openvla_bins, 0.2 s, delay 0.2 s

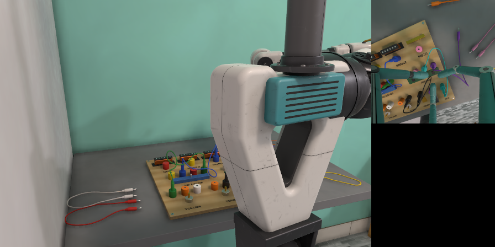R 260 64 1092, 1 95 32, 82 17 -54, 25, tips 0 -19 167, 16 9 168, -16 9 168. Base. Camera 516, -1 -95 -31

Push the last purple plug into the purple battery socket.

128 128 128 128 128 128 37 128 128 128 128 128 128 128 128 128 128 128 128
